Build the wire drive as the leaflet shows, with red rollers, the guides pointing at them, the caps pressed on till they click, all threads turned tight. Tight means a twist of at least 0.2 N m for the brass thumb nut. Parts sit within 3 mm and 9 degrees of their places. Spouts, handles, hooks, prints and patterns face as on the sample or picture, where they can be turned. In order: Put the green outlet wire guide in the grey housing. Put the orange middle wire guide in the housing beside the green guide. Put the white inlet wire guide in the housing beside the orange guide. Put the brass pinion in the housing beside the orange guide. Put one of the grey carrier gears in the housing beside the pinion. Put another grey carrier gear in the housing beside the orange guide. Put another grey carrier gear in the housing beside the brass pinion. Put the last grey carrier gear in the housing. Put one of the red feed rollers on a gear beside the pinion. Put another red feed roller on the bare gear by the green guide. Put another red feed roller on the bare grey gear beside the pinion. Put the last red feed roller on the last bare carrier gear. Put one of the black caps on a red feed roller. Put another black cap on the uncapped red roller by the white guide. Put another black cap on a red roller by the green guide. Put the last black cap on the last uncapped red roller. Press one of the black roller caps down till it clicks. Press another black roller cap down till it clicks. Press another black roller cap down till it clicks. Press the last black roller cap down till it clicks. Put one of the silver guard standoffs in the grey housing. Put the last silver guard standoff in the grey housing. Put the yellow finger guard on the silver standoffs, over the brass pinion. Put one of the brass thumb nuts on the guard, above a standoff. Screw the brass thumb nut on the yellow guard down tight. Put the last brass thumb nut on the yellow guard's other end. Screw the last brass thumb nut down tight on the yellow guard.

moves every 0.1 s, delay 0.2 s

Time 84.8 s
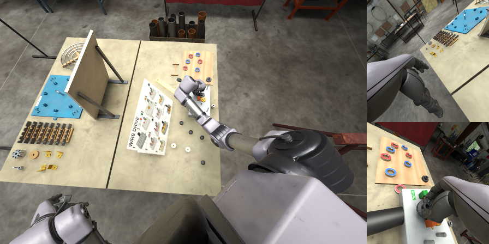C572 R522686367500600500569500572015t515532624i522561626m505562624r488543556l472540551e546647279 L390640212500600500599500483096t515512623i526395624m505394625r484394622l460398603e444643152

R500512500
R500506500
hold
hold
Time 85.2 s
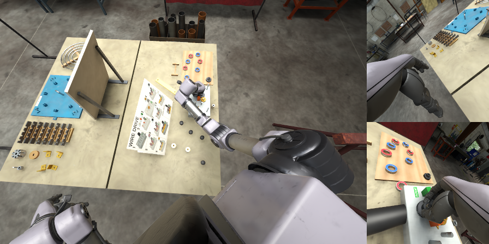C572 R522692367500600500569500572015t514531624i522560625m505562624r488543556l472540551e546647278 L390640212500600500599500483096t515512623i526395624m505394625r484394622l460398603e444643152

R500500500t502514496i499490497m500496499
Rt501505499i500497499m500499500
Rt500499500i500501500m500501500
hold
Rt500499500
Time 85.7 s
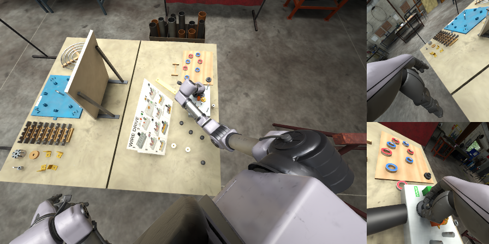C572 R522692367500600500569500572017t514530624i522561625m505563624r488543556l472540551e546647278 L390640212500600500599500483096t515512623i526395624m505394625r484394622l460398603e444643152

Ri500501500m500501500
Rt500497500i500503500m500503500
hold
Ri500502500r500500501l500500501
Rt501499500i500502500r500499505l500499504
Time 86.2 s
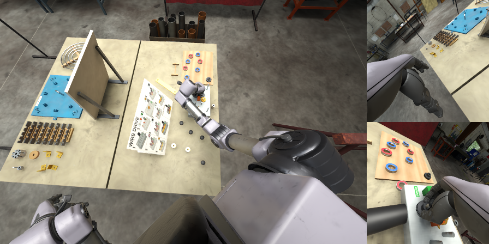C572 R522692367500600500569500572023t514527624i522565625m505566624r488543556l472540551e546647278 L390640212500600500599500483096t515512623i526395624m505394625r484394622l460398603e444643152

R500499500t501500500i500502500m500500501r500497506l501498505
R501491501500499500500i500502500m500501501r500498507l501498506
R502481503500498500500r500499505
R510475513500494500500l500500503
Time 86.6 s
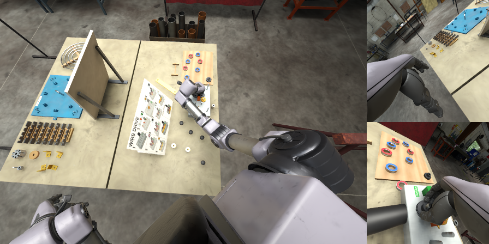C572 R522691367500600500569500573026t515526624i522567625m505567625r489540562l473538556e546647278 L390640212500600500599500483096t515512623i526395624m505394625r484394622l460398603e444643152

R519476525500489500500r500500502
R528482535500486499500
R532491541500486500500
R533499543500486500500
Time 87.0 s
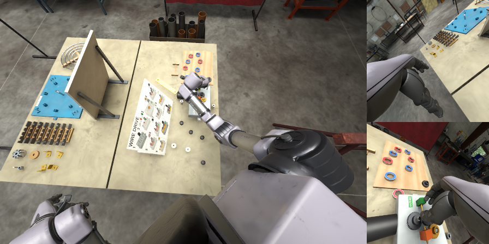C572 R529682376500600500558500581026t515526624i522567625m505567625r489540566l473538559e554646285 L390640212500600500599500483096t515512623i526395624m505394625r484394622l460398603e444643152

R533505542500487500500
R533511542501486500500
R532516541501487500500
R528522536501487500500
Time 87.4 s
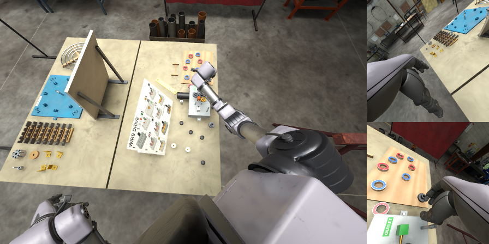C572 R542683394500600500541500591026t515526624i522567625m505567625r489540566l473538559e566640297 L390640212500600500599500483096t515512623i526395624m505394625r484394622l460398603e444643152

R522525529501489501500
R515525518501492501500
R507521509501495500500
R502513502500497500500
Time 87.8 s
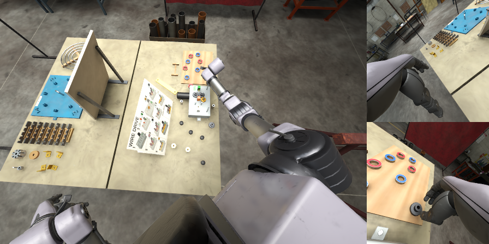C572 R552692406500600500526500597026t515526624i522567625m505567625r489540566l473538559e568634304 L390640212500600500599500483096t515512623i526395624m505394625r484394622l460398603e444643152

hold
R500501500
hold
hold
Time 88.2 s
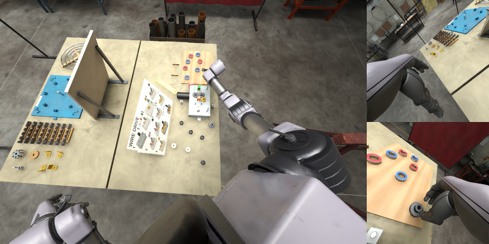C572 R553696407500600500523500597026t515526624i522567625m505567625r489540566l473538559e567634305 L390640212500600500599500483096t515512623i526395624m505394625r484394622l460398603e444643152

R496508502t500498500i500502500m500502500
R492516503501500500500t500497500i500504500m500504500
R492518502t500497500m500503500
R497514500
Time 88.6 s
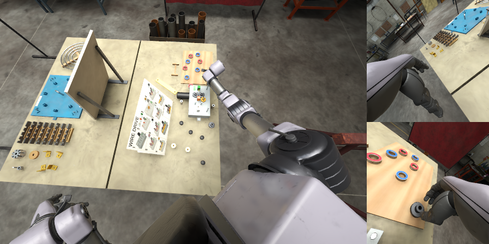C572 R551699408500600500523500597030t515525624i522569625m505569625r489540566l473538559e563633306 L390640212500600500599500483096t515512623i526395624m505394625r484394622l460398603e444643152

R501509500
R500506500
R499503500
hold
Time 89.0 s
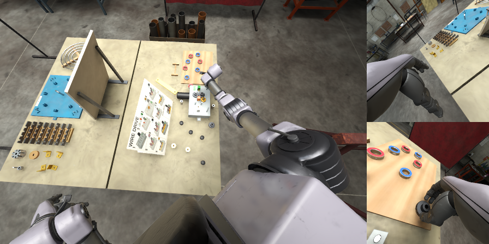C572 R551703408500600501523499597033t515523624i523571625m505571625r489540566l473538559e560632307 L390640212500600500599500483096t515512623i526395624m505394625r484394622l460398603e444643152

hold
Rt500502500i500498500m500498500
Rt500506500i500495500m500495500
Ri500495500m500495500
Rt500505500i499495500m500501500
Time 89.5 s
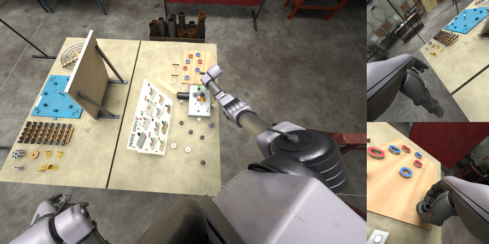C572 R550704408500600501523499597029t515525624i522569625m505569625r489540566l473538559e560632307 L390640212500600500599500483096t515512623i526395624m505394625r484394622l460398603e444643152

Rt500499500i499495500m500502500
Rt500499500i499495500
Rt500501500i500499500m500499500
Rt501509498i500497499m500495499r500500499
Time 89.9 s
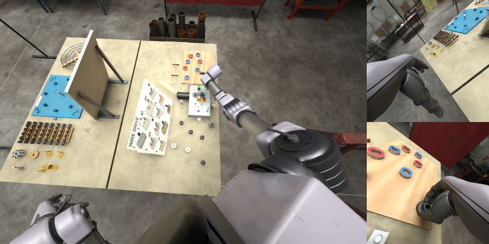C572 R550704408500600501523499597025t515526625i522563626m505570626r489540566l473538559e560632307 L390640212500600500599500483096t515512623i526395624m505394625r484394622l460398603e444643152

R500499500r500500498l500500498
R500490500m500497499r500500497
R500478499500501499500t501506499i500496499m500498499r500500497l500500497
R499464494500502499500t501507499i500494499m500497499r500500497
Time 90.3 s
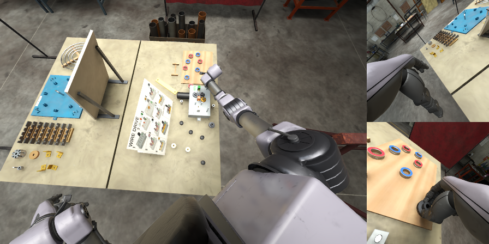C572 R550703408500600500523500597018t515531624i522563625m505565625r489540564l473538558e561633306 L390640212500600500599500483096t515512623i526395624m505394625r484394622l460398603e444643152

R496456486500503500500t501508498i499494498r500500497l500500498
R493452476500503501500t501509498i499493498m500495499l500500498
R490454468499504500500t501511497i499492498r500501498l500501498
R487460460499504500500t501512496m500495498
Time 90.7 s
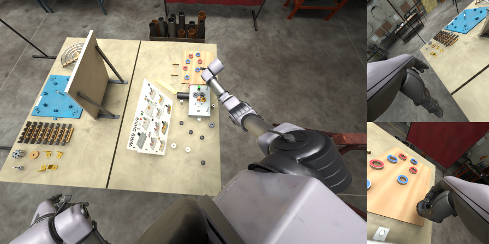C572 R549686402500600501527499596016t515532624i522561625m505564625r489540560l473538555e571637301 L390640212500600500599500483096t515512623i526395624m505394625r484394622l460398603e444643152

R485465456499505500500t501514496i499492498m500494498r500501498l500501499
R485471451499505500500t501515496i499491497m500493498r500501498l500501499
R484478449499505500500t502516495i499490496m500492497l500501499
R483485446499506500500t502517494i499489496r500501499l500501499
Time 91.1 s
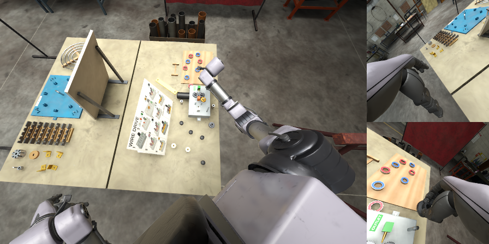C572 R543671385500600501534499594015t514533624i522561626m505564625r488541558l473539553e576641292 L390640212500600500599500483096t515512623i526395624m505394625r484394622l460398603e444643152

R483492446499506500500t503519493m500491496r500501499l500500499
R482501446499506500500
R483511447499506500500
R485525456499505500500
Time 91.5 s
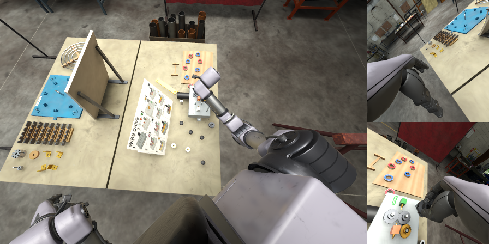C572 R536667362500600501541499591014t515533624i522560625m505564625r488543557l472540552e570649277 L390640212500600500599500483096t515512623i526395624m505394625r484394622l460398603e444643152

R489534467499505500500
R494532482
R498524492500502500500r500500499l500501499
R500513498
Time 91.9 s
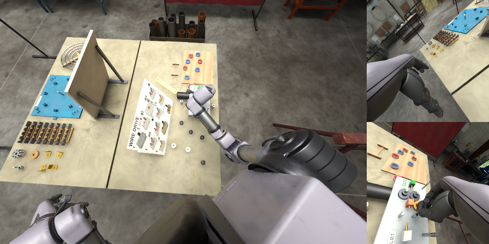C572 R532679348500600500547500588014t515533624i522560625m505564625r488543557l472540552e563653260 L389640212500600500599500483096t515512623i526395624m505394625r484394622l460398603e444643152

hold
hold
hold
R498502501
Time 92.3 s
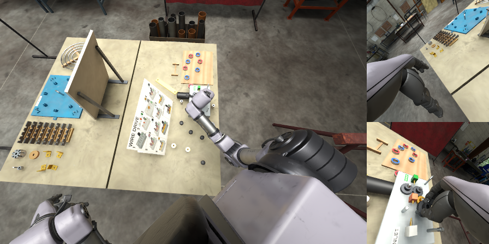C572 R532682347500600501548499588014t515533624i522560625m505564625r488543556l472541551e563653258 L390640212500600500599500483096t515512623i526395624m505394625r484394622l460398603e444643152

R497504502499500500500
R498506501
R500505501
R500506500
R500505500
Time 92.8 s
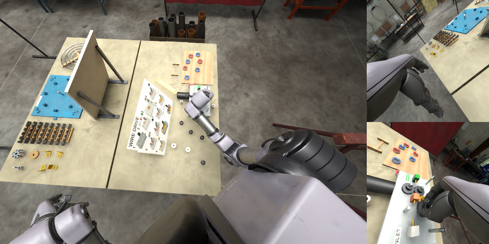C572 R531684348500600500548500588014t515533624i522560625m505564625r488543556l472541551e562653258 L390640212500600500599500483096t515512623i526395624m505394625r484394622l460398603e444643152

R500503500
hold
hold
hold
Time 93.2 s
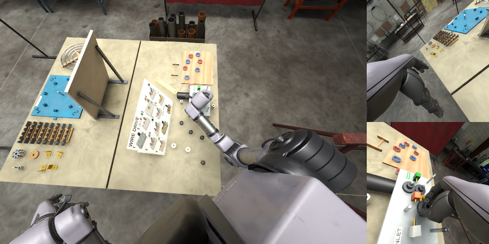C572 R531686347500600500548500588014t515533624i522560625m505564625r488543556l472541551e562653258 L390640212500600500599500483096t515512623i526395624m505394625r484394622l460398603e444643152

R500508500
R500515500
R500517500
R500512500
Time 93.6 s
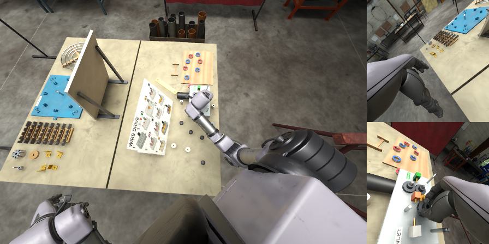C572 R531688347500600500548500588014t515533624i522560625m505564625r488543556l472541551e562653257 L390640212500600500599500483096t515512623i526395624m505394625r484394622l460398603e444643152

R500506500
hold
hold
R500501500t501510497i500495498m500495498
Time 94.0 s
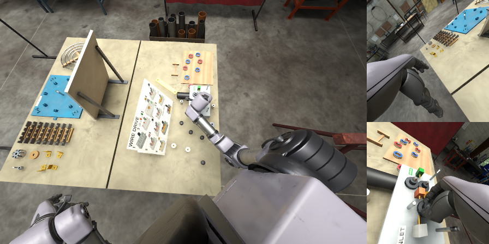C572 R531692347500600500548500588014t515533624i522560625m505563624r488543556l472541551e563653257 L390640212500600500599500483096t515512623i526395624m505394625r484394622l460398603e444643152

Rt499500500i500499500m500499500
Rt500499500i500501500m500501500
Rm500501500
Rt501500500i500501500m500501500
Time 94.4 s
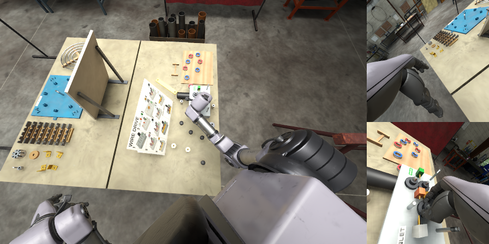C572 R531692348500600500548500588017t514530624i522561625m505564625r488543556l472541551e563653257 L390640212500600500599500483096t515512623i526395624m505394625r484394622l460398603e444643152

R500500500i500501500m500502500
Rt500497500i500504500m500504500
Rm500505500
Ri500502500
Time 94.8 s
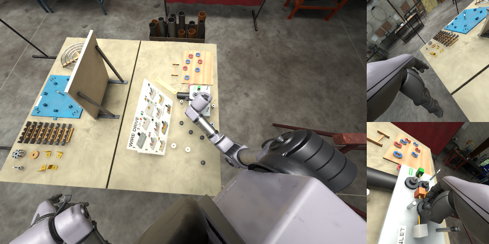C572 R531692347500600500548500588020t515529624i522563625m505566624r488543556l472541551e563653257 L390640212500600500599500483096t515512623i526395624m505394625r484394622l460398603e444643152

Rm500503501
R500495500m500503501
R500487500
R501475499500499500500i500502500m500499500r500499502l500499502
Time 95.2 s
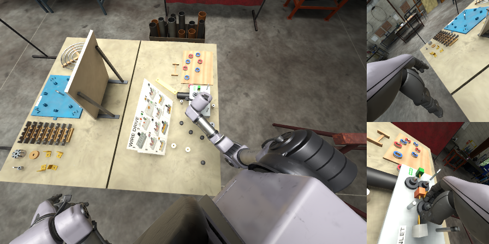C572 R531692347500600500548500588025t515527624i522565625m505570625r488543556l472541551e562653257 L390640212500600500599500483096t515512623i526395624m505394625r484394622l460398603e444643152

R503464495500498500500r500498506l500499504
R508460487500497500500t500499500m500497500r500498508l500499504
R515463476500496500500l500499505
R521475466500496500500r500500504
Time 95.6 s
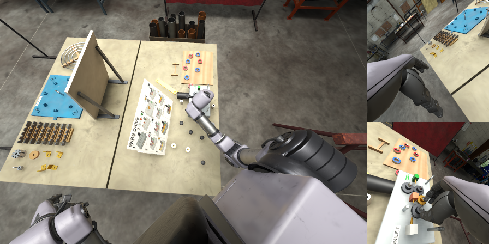C572 R532678345500600500546500589026t515527624i522567625m505569625r489541561l472539554e564653257 L390640212500600500599500483096t515512623i526395624m505394625r484394622l460398603e444643152

R525489459499495500500l500499503
R526503457499495500500r500500502l500499502
R525515458500495500500
R522526462500495500500
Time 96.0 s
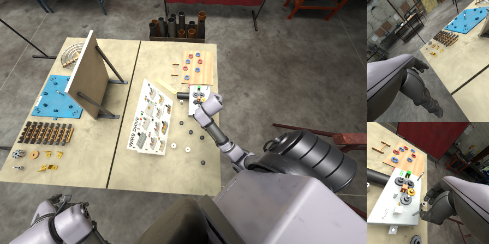C572 R542672329500600500539500592026t515526624i522567625m505567625r489541565l473538559e574652242 L390640212500600500599500483096t515512623i526395624m505394625r484394622l460398603e444643152

R520535467499496500500
R515540475500497500500
R511542483500497500500
R506537489
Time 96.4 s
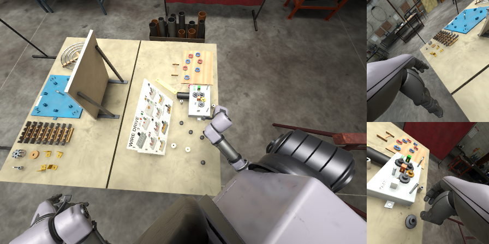C572 R550685315500600500534500594026t515526624i522567625m505567625r489540566l473538559e586645223 L390640212500600500599500483096t515512623i526395624m505394625r484394622l460398603e444643152

R503527495500499500500
R500517498
R500508500
hold
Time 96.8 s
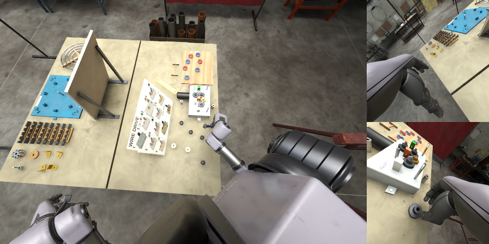C572 R552697312501600500532500595026t515526624i522567625m505567625r489540566l473538559e588643220 L390640212500600500599500483096t515512623i526395624m505394625r484394622l460398603e444643152

hold
hold
R496508501t500496500i500504500m500504500
R493516502500500501500
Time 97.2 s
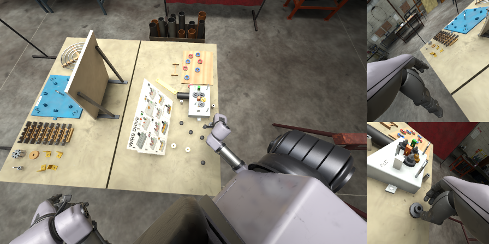C572 R552698312500600500532500595026t515526624i522567625m505567625r489540566l473538559e588643220 L390640212500600500599500483096t515512623i526395624m505394625r484394622l460398603e444643152

R494517501
R498513500
R500509500
R500506500
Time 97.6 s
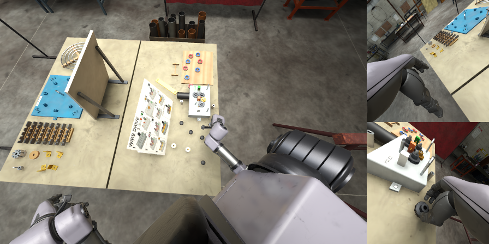C572 R550704313499600500532501595033t515523624i523571625m505571625r489540566l473538559e586644221 L390640212500600500599500483096t515512623i526395624m505394625r484394622l460398603e444643152

hold
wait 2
Rt500504500i500496500m500497500
Rt500506500i500495500m500496500
Ri500495500m500496500
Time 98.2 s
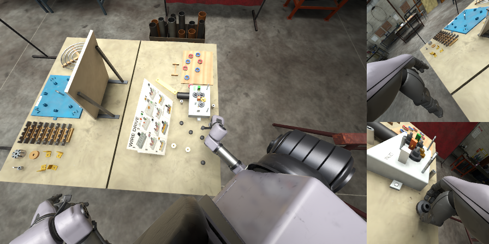C572 R550706313499600500532500595033t515523624i523571625m505571625r489540566l473538559e586645221 L390640212500600500599500483096t515512623i526395624m505394625r484394622l460398603e444643152

Rt500504500i500495500m500496500
Rt500504500i500495500m500496500
Rt500504500i499495500m500496500
R500501500t500499500i499494500m500496500
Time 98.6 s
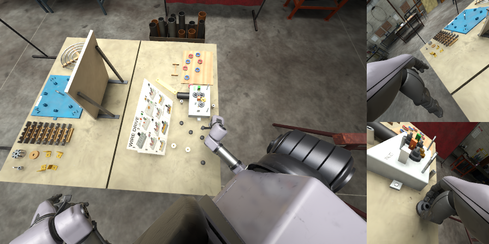C572 R550706313499600500532500595021t515529624i522564625m505566625r489540566l473538559e586645221 L390640212500600500599500483096t515512623i526395624m505394625r484394622l460398603e444643152

Ri500499500m500496501
Rm500495500
Rm500497500
Rt501510498i499494499m500498499r500500499
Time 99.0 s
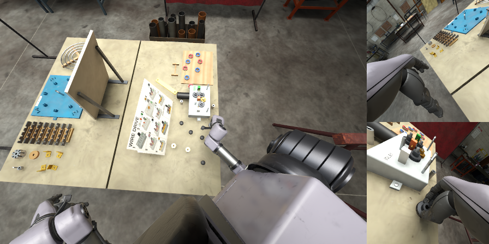C572 R550706313499600500532500595019t514527625i522561626m505561626r489540566l473538559e586645221 L390640212500600500599500483096t515512623i526395624m505394625r484394622l460398603e444643152

Rt502518495i499490497m500495497r500500497l500500497
Rt502523493i499488496m500492496
Rr500500497
R500495500500499500500m500491496r500500497l500500498
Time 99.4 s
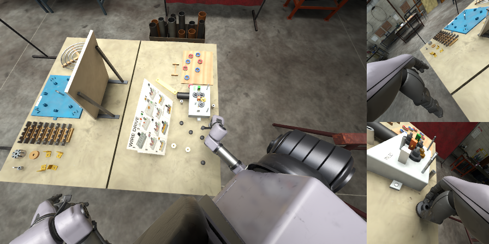C572 R550706313499600500532500595016t514529624i522559625m505560625r489540564l473538558e586645221 L390640212500600500599500483096t515512623i526395624m505394625r484394622l460398603e444643152

R500487500l500500498
R497474502500498500500r500500497l500500498
R493462505500495500500
R486457510500492500500r500501497l500501498
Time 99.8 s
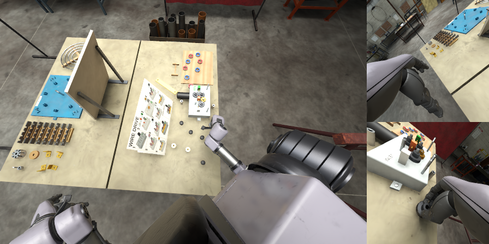C572 R550702313500600500531500595015t514529624i521559625m505560625r489540561l473538555e586644221 L390640212500600500599500483096t515512623i526395624m505394625r484394622l460398603e444643152

R479456515500490500500
R473459521500489500500
R470463525500488500500r500501498l500501498
R468467530500486500500
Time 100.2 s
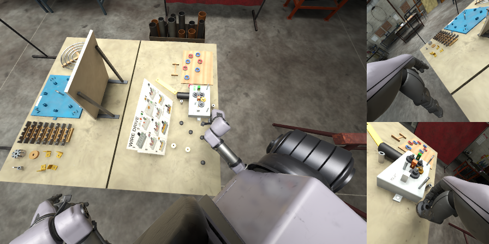C572 R543685317499600500519500598015t514529624i521559625m505560625r488541558l473539553e580648226 L390640212500600500599500483096t515512623i526395624m505394625r484394622l460398603e444643152

R467473534500485500500
R469481539500484500500
R471490543500483500500
R477503541501483500500
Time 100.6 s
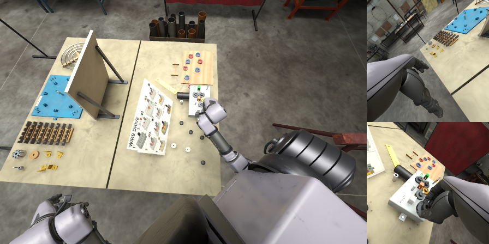C572 R530672330499600500499500600015t514529624i521559625m505560625r488542556l472540551e571653244 L390640212500600500599500483096t515512623i526395624m505394625r484394622l460398603e444643152

R484519534501484500500
R491527522500488500500
R496524511500493501500
R499517503
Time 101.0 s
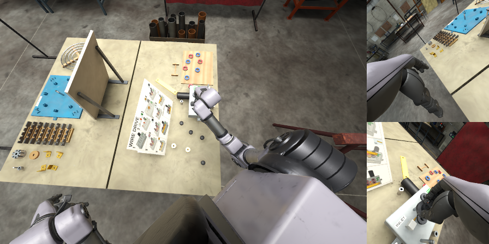C572 R521676346501600500476500597015t514529624i521559625m505560625r488542556l472540551e572652260 L390640212500600500599500483096t515512623i526395624m505394625r484394622l460398603e444643152

R501509500
hold
hold
hold
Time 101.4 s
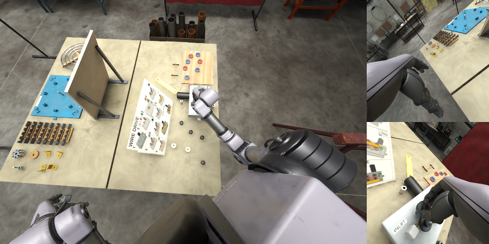C572 R521682348500600500472500596015t514529624i521559625m505560625r488542556l472540551e574652260 L390640212500600500599500483096t515512623i526395624m505394625r484394622l460398603e444643152

R499502500
R499505501
R499506501
R500505501
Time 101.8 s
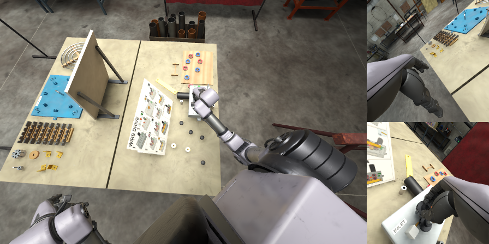C572 R520682348500600500472500596015t514529624i521559625m505560625r488542556l472540551e573652259 L390640212500600500599500483096t515512623i526395624m505394625r484394622l460398603e444643152

R500505500
R500505500t504521493r500501500l500501500
R500503500
R500501500
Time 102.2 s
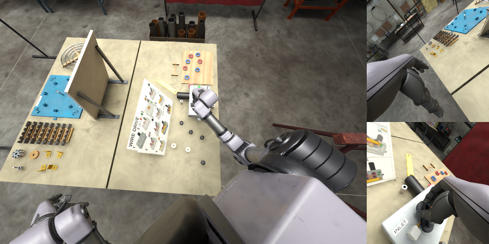C572 R520685348500600500472500596015t514529624i521559625m505560625r488542556l472540551e573652259 L390640212500600500599500483096t515512623i526395624m505394625r484394622l460398603e444643152

hold
hold
R500508500
R500515500
